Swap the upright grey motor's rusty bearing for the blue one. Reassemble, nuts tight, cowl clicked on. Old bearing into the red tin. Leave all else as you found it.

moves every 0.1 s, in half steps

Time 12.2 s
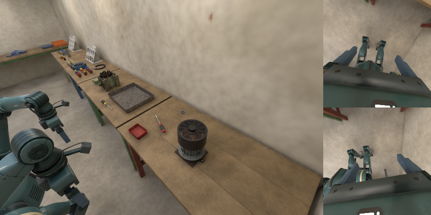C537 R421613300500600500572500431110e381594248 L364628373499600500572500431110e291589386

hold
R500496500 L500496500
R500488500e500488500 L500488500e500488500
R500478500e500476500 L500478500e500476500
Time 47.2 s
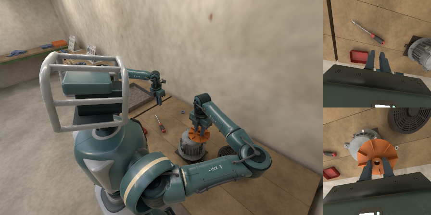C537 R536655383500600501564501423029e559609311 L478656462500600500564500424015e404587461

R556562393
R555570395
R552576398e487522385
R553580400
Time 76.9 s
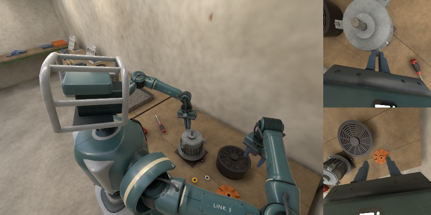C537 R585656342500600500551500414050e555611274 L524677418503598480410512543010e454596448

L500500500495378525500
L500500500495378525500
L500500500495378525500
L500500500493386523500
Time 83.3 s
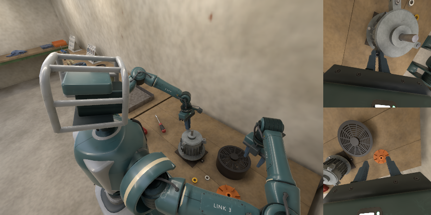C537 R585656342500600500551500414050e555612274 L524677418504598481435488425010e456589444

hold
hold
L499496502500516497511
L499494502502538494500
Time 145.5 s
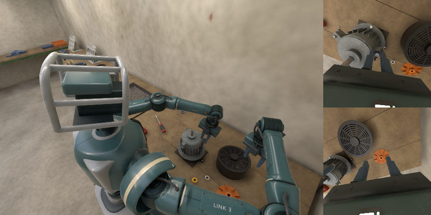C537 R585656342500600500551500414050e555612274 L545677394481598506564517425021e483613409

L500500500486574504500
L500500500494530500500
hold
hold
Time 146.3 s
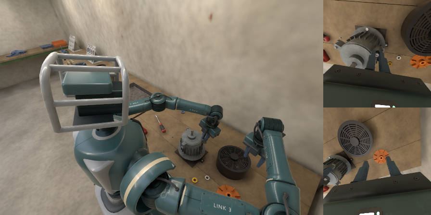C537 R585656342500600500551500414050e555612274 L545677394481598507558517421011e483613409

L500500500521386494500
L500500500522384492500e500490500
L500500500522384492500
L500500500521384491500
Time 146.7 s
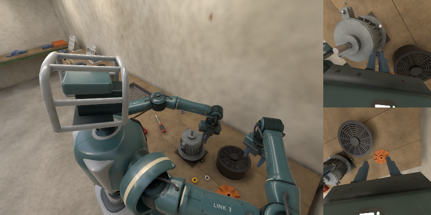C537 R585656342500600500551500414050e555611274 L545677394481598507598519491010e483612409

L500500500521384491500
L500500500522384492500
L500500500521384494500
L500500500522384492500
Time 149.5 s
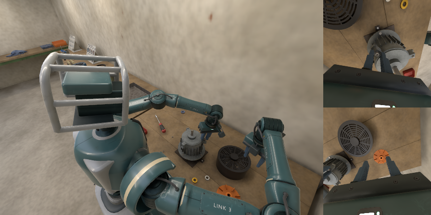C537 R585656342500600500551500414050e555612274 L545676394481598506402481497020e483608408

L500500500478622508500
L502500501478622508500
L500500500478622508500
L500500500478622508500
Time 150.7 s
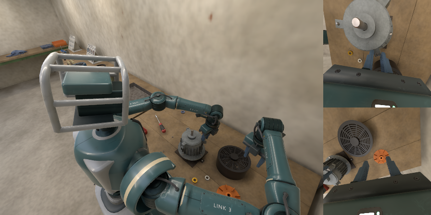C537 R585656342500600500551500414050e555612274 L545676393481598507587514547020e483611409

L500500500478622508500
L500500500478624508500
L500502500478624508500
L500504500478622508500
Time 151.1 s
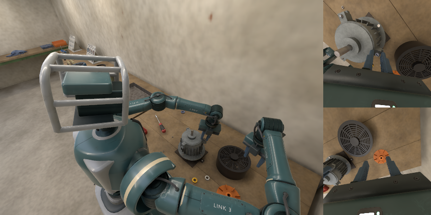C537 R585656342500600500551500414050e555612274 L545676394482598507590520461020e483612410

L500502500478622508500
L500500500479614509500
L500500500488574505500
L500500500495530503500
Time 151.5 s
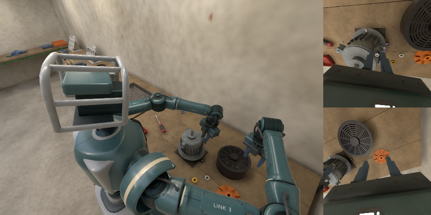C537 R585656342500600500551500414050e555612274 L545677394481598507541514410020e483613409

L500500500
hold
L500500500501496498489
L500500500504482498500
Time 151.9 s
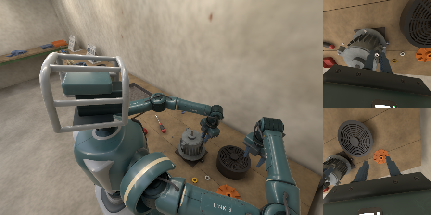C537 R585656342500600500551500414050e555612274 L545677393481598507536513408014e483613409

L502500501507464498500
L500500500512430495500
L500500500516402493500e500492503
L500500500519388493497
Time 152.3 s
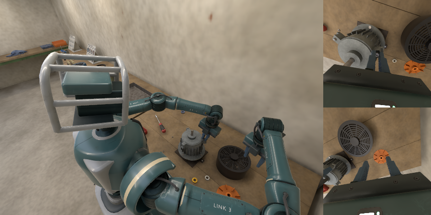C537 R585656342500600500551500414050e555611274 L545677393481598506573518434010e483612409

L500500500522384492506
L500500500522384492500
L500500500522384492500
L500500500521384494500
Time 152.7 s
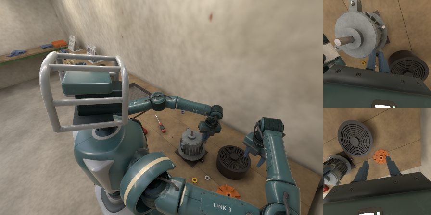C537 R585656342500600500551500414050e555611274 L545677393481598507598518513010e483612409

L500500500522384492500
L500502500522384492500
L500502500521384491500
L500500500521382491500
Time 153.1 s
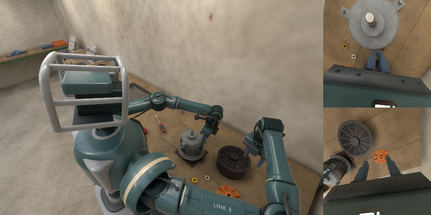C537 R585656342500600500551500414050e555611274 L545677393481598507556505583010e483611409

L500500500522382492500
L500500500521384494500
L500500500522384492500e498488496
L500500500522384492500
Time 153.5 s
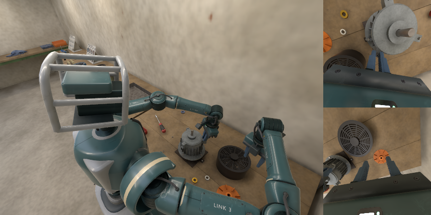C537 R585656342500600500551500414050e555612274 L545677393481598506476489596010e483610408

L500500500522384492500
L500500500522384492500
L500500500522384492500
L500500500521384494500
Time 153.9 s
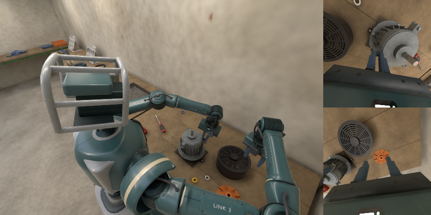C537 R585656342500600500551500414050e555612274 L545677393481598507413480545010e483608408

L500500500519384493500
L500500500522384492500
L500500500522384492500
L500502500522382492500
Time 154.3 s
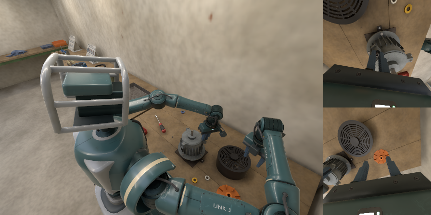C537 R585656342500600500551500414050e555612274 L545677393481598507408485463010e483607407

L500502500519390493500
L500502500512430495500
L500500500504472498500
hold
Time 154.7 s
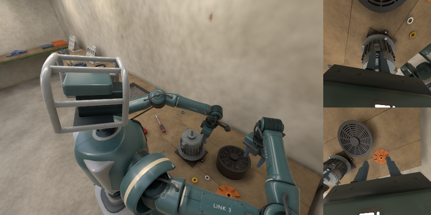C537 R585656342500600500551500414050e555612274 L545677393482598506439494421010e483606407

hold
L500498500497518503510
L500494500493538502500
L500494500487570502500
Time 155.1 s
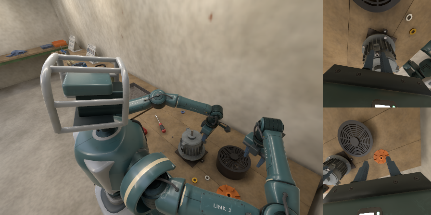C537 R585656342500600500551500414050e555612274 L545676393481598506430491429020e483607407

L500496503482598503500
L500500500480614502500
L500500500479616500500
L500500500482618500500
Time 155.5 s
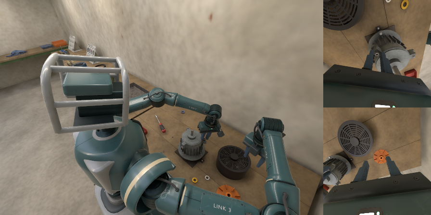C537 R585656342500600500551500414050e555612274 L545676393485599505401485498020e482606411

L500500500482618500500
L500500500483618501500
L500500500484616500500
L500500500486616498500
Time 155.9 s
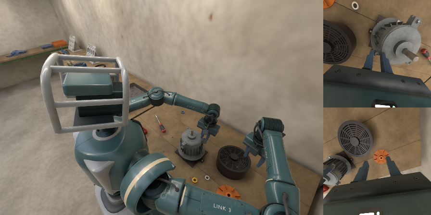C537 R585656342500600500551500414050e555612274 L545676394488599504433489574020e481607415

L500500500486618498500
L500500500488618498500
L501500498488618498500
L500500500491618498500e495496512
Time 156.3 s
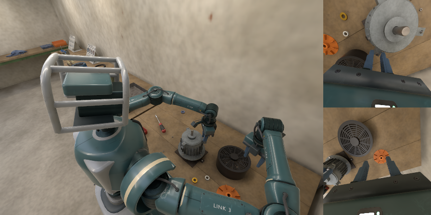C537 R585656342500600500551500414050e555612274 L545676393492600503511498599020e480608418

L500500500491618498500
L500500500493618496500
L500500500493618496500
L500500500495618496500
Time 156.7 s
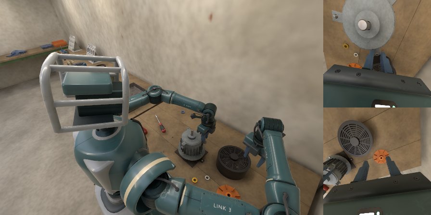C537 R585656342500600500551500414050e555612274 L545676394496600502582502558020e478608421

L500500500495618496500
L500500500495618496500
L502500501498618496500
L500502500500618497500
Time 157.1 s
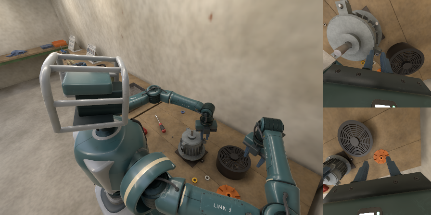C537 R585656342500600500551500414050e555612274 L545676394500600500597500477020e477609424

L500502500501618498500
L500502500500618500500
L500500500500610500500
L500500500500570500500
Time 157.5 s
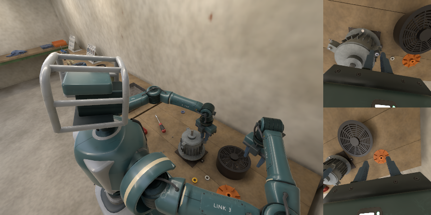C537 R585656342500600500551500414050e555612274 L545676393500600500549500413020e477611424

L500500500501528498500
hold
hold
L500500500499482502480
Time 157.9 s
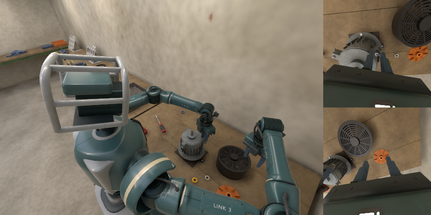C537 R585656342500600500551500414050e555612274 L545676393501600500538500407020e477611424

L500500500499462502500
L498500499500426500500
L500498500500396500500
L500498500499378502500
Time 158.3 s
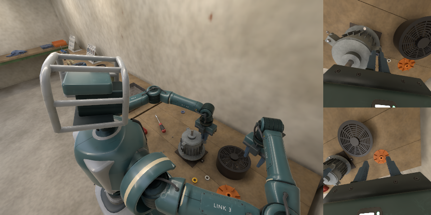C537 R585656342500600500551500414050e555612274 L545676394500600500576500435009e477610424

L500496500499376502500e501486496
L500496500499376502500
L500496500500374500500
L500496500498374499500
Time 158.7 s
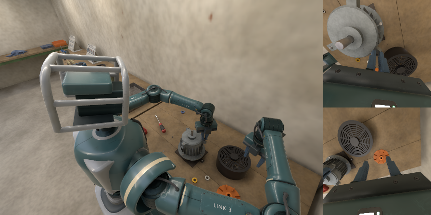C537 R585656342500600500551500414050e555612274 L545676394499600500600501508009e477608423

L500496500498376499500
L500496500500376500500
L500496500499374502500
L500496500499374502500
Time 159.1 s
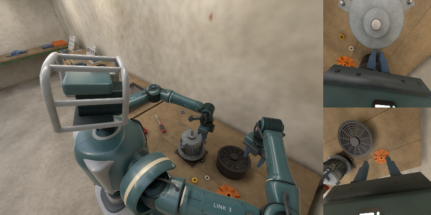C537 R585656342500600500551500414050e555612274 L545676394500600500546500589009e477607423

L500496500500376500500
L500496500500376500500
L500496500498376499500
L500496500498374499500
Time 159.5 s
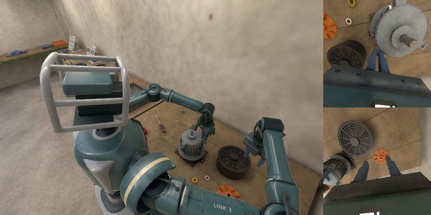C537 R585656342500600500551500414050e555612274 L545676393500600500460500592009e477606423

L500496500500374500500
L500496500499376502500e501482493
L500496500499376502500
L500496500499376502500
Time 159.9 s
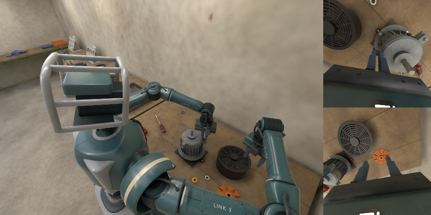C537 R585656342500600500551500414050e555612274 L545676393500600500404500527009e477603422

L500496500500374500500
L500496500500374500500
L498494499500384500500
L498496499499426502500
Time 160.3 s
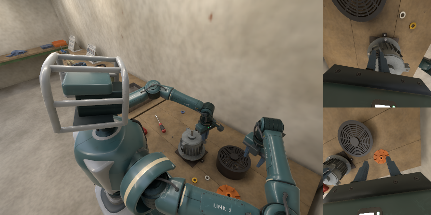C537 R585656342500600500551500414050e555612274 L545675393500600500418500443009e478600421

L500498500499470502500
hold
hold
L498500499
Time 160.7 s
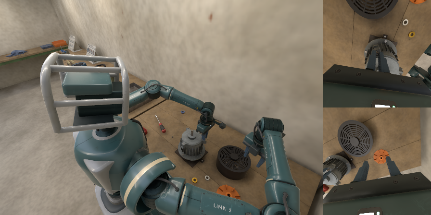C537 R585656342500600500551500414050e555612274 L545675393500600500426500432009e478600420

hold
L500498500
L500488500
L499474502500504500500
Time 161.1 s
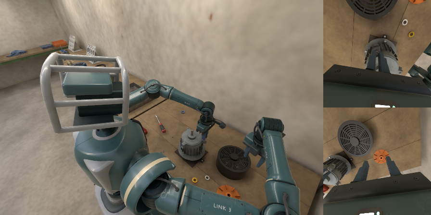C537 R585656342500600500551500414050e555612274 L545673393500600500426500433009e477599420

L495456503501526498500
L489442507501550498500
L476434513500568500500
L464436522500576500500
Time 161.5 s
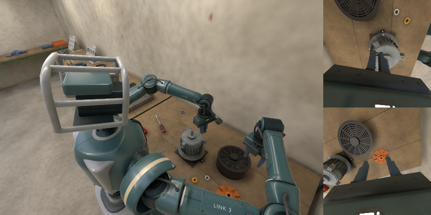C537 R585656342500600500551500414050e555612274 L542663395500600500409500458009e474593424

L451448530500582500500
L442462535502586501500
L435478540502592501500
L433490543502598501500
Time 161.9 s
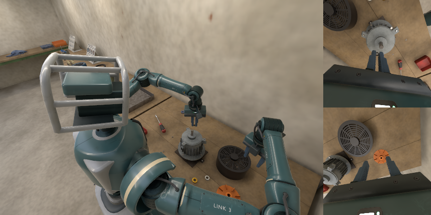C537 R585656342500600500551500414050e555612274 L529654403500600500404500527009e464588436

L433500543500602500500
L432510540502604501500
L434520538502606501500e445514550
L435526540502610501500e442518548
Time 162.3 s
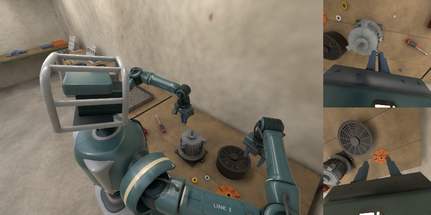C537 R585656342500600500551500414050e555612274 L517656410500600500440500580009e452590448

L438534539502612501500e441524545
L441540536502612501500e447530539
L445546535502612501500e448530534
L449550533500612500500e451534530
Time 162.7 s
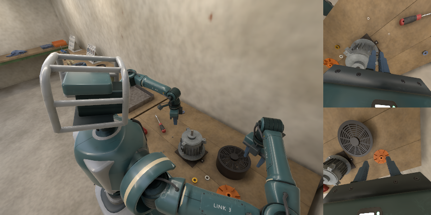C537 R585656342500600500551500414050e555612274 L503665419500600500526500596009e441596456

L451554530500612500500e455536525
L456558528500612500500e459532521
L460564526503610500500
L465566523503606500500
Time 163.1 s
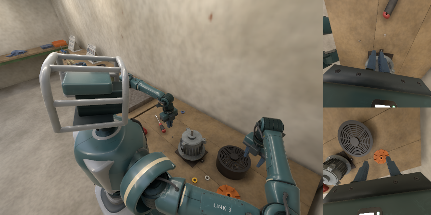C537 R585656342500600500551500414050e555612274 L494678425500600500587500549009e432603461

L468570520500602500500
L473572516500600500500
L477574515501596498500e485528506
L483576511501592498500e497524503
